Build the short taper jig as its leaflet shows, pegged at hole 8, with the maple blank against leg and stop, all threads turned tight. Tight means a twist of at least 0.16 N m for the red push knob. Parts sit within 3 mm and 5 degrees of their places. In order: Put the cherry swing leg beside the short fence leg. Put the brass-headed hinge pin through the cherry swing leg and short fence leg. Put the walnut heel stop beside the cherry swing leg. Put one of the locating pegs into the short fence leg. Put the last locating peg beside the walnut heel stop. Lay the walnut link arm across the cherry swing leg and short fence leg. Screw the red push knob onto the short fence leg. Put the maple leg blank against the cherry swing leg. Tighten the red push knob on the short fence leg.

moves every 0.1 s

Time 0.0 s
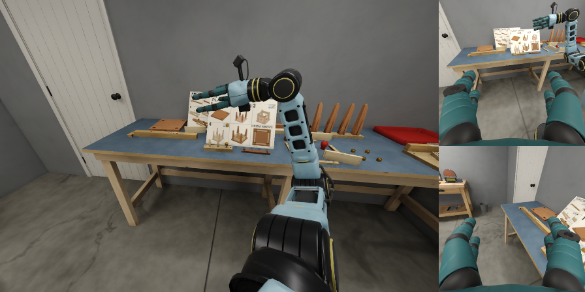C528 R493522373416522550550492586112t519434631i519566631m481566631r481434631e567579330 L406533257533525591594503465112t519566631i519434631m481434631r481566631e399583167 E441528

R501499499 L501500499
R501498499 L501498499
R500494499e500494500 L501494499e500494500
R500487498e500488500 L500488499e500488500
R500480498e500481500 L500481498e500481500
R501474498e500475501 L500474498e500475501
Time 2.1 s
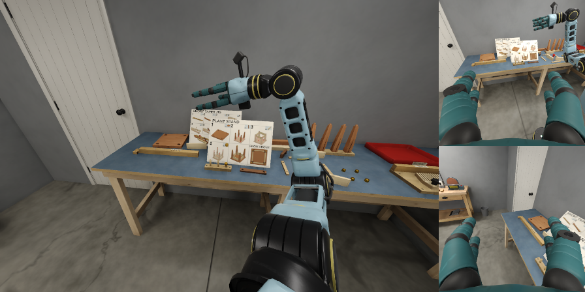C528 R493520373416522550550492586112t519434631i519566631m481566631r481434631e567577331 L406531257533525591594503465112t519566631i519434631m481434631r481566631e398581167 E441528

R501472499e500473500 L501473498e500474500
R501473498e500474500 L501473498e500474500
R501475498e500476499 L500476498e501476499
R500480498e501480497 L500480499e502479498
R500487498e501486497 L500487499e502486498
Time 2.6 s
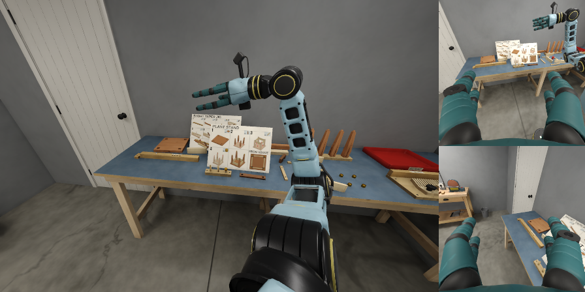C528 R494520373416522550550492586112t519434631i519566631m481566631r481434631e567578331 L406531257533525591594503465112t519566631i519434631m481434631r481566631e398582167 E441528

hold
R501497499
hold
R501498499
hold
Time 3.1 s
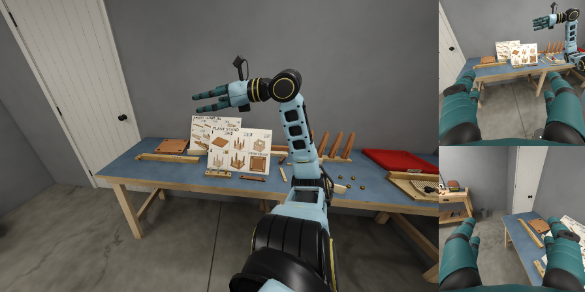C528 R494522373416522550550492586112t519434631i519566631m481566631r481434631e567579330 L406533257533525591594503465112t519566631i519434631m481434631r481566631e399583167 E441528

hold
L501500498t500499500i500501500m500501500r500499500
L500505497500497499500t500488500i500512500m500512500r500488500
L498509496499495498500t500488500i500512500m500512500r500488500
L498509496t500489500i500511500m500511500r500489500
Lt500489500i500511500m500511500r500489500
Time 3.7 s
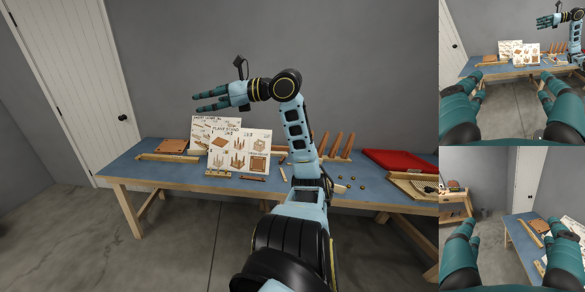C528 R494522373416522550550492586112t519434631i519566631m481566631r481434631e567579330 L405535257530525592595501469090t519553631i519446631m481446631r481554631e400584165 E441528

Lt500489500i500511500m500511500r500489500
Lt500489500i500511500m500511500r500489500
Lt500489500i500511500m500511500r500489500
Lt500489500i500511500m500511500r500489500
Lt500496500i500511500m500511500r500489500
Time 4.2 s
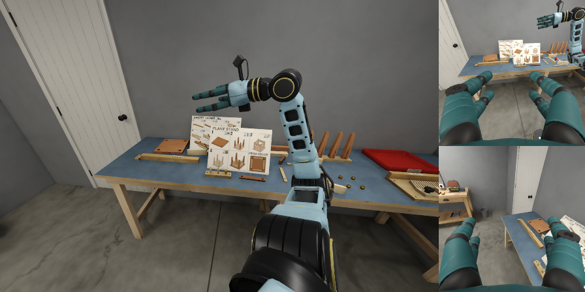C528 R494522373416522550550492586112t519434631i519566631m481566631r481434631e567579330 L405535257530525592595501469056t519535631i519463632m481463632r481537632e400584164 E441528

Lt500495500i500505500m500505500r500495500
L501499497i500505500m500505500r500495500
Lt500493498i500509498m500509498r500491498
L501499497t500499499i500501499m500501499r500499499
Li500499500m500499500r500501500
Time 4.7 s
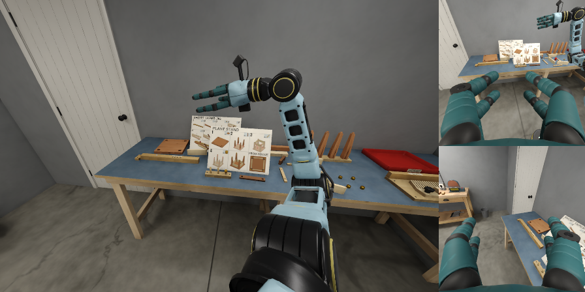C528 R494522373416522550550492586112t519434631i519566631m481566631r481434631e567579330 L405535256530525592595501469043t519530630i519471631m481471631r481529631e400584164 E441528

Lt500502501i500498501m500498501r500502501
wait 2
L502499499
L506496501502502498500e500499500
L513492506505505495500e499498501
L523485511508509490500e498497502
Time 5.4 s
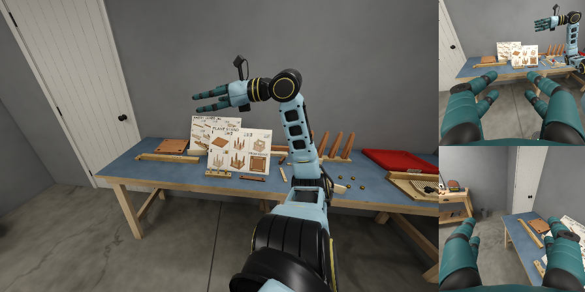C528 R494522373416522550550492586112t519434631i519566631m481566631r481434631e567579330 L407534258533522592594499466046t519531631i519469631m481469631r481531631e400584164 E441528

L532478515512513485500e498497504
L538470518515517478500e497495506
L539462521517518470500e496493507
L534457523517517461500e495492508
L522456527515514452500e495492509
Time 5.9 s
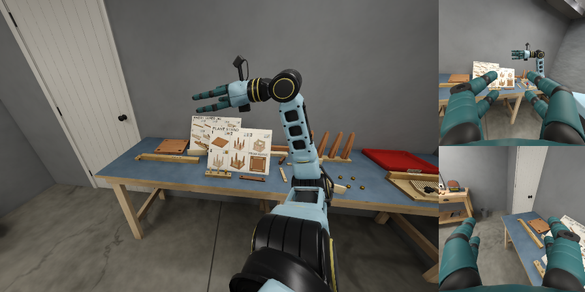C528 R494522373417522550550492586112t519434631i519566631m481566631r481434631e567579330 L422520265554489583580476445046t519531631i519469631m481469632r481531632e398581166 E441528

L504462533511509444500e495491509
L482476543505501436500e495490509
L459500555495492431500e495489509
L439534565483483428500e495487508
L427577569470475429500e496488509
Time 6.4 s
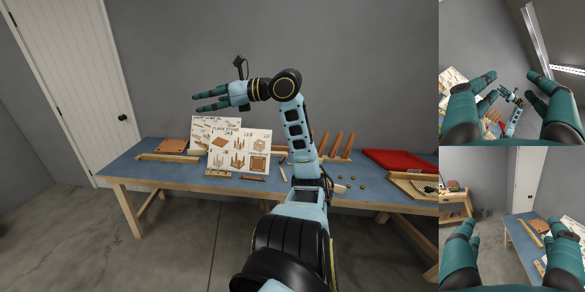C528 R494521373417522550550492586112t519434631i519566631m481566631r481434631e567579330 L411515285524454586536422448046t519531631i519469632m481469632r481531632e396577170 E441528

L424623562457468432500
L432665543444463438500e496485506
L447695511433461445500
L465707473425462453500
L478699436420463460500e495478506
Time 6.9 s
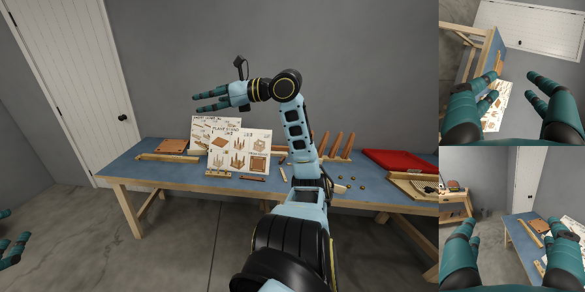C528 R494522373417522550550492586112t519434631i519566631m481566631r481434631e567579330 L387582297468532589471407523045t519531631i519469632m481469632r481531632e395573172 E441528

L481668409420465468500e495475514
L479626395423466475500e495472521
L477583393429469481500e495469524
L481548398436472485500e496470526
L486521409445476488500e497475525
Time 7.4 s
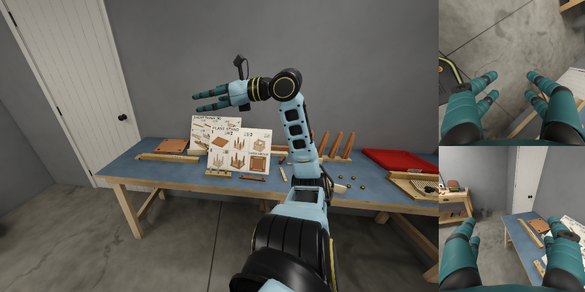C528 R494521373417522550550492586112t519434631i519566631m481566631r481434631e567578330 L378626258465593509430467564045t519531631i519469632m481469632r481531632e393562177 E441528

Re501499499 L491503423454480490500e500478521
L496494440464484492500e500483519
L498492458474489494500e501486514
L499493475484493496500
L500496487
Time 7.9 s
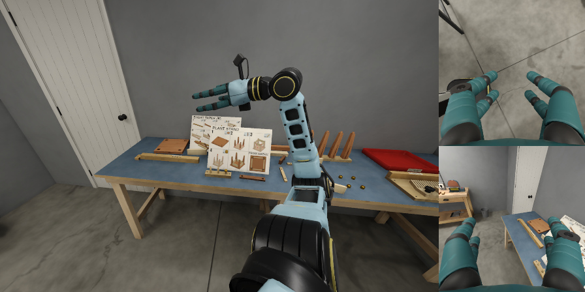C528 R494521373417523550550492586112t519434631i519566631m481566631r481434631e567578330 L376624238475591466418499557045t519531631i519469632m481469632r481531632e393555182 E441528

hold
hold
hold
hold
hold
B500499499
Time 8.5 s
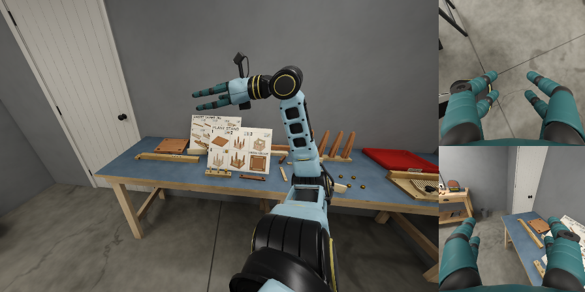C528 R494520373416522550550492586112t519434631i519566631m481566631r481434631e567577330 L376624237475590464417500556045t519531631i519469632m481469632r481531632e394554183 E441528

B501496496
B502491493
B503486489
B504481484
B504476480
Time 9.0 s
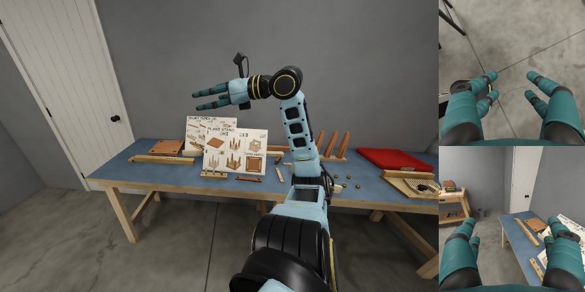C528 R494520373417522550550492586112t519434631i519566631m481566631r481434631e567577331 L376624237476590464417500556045t519531631i519469632m481469632r481531632e394554183 E441528

B505471476
B506467473
L501499500 B507463469
B507459465
B507455462
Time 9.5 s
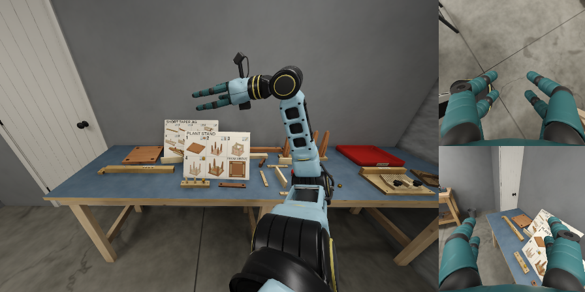C528 R494520373417522550550492586112t519434631i519566631m481566631r481434631e567577331 L376624237476590464417500556045t519531631i519469632m481469632r481531632e394554183 E441528

B508452460
B509448457
B509445454
B509442451
B510440449
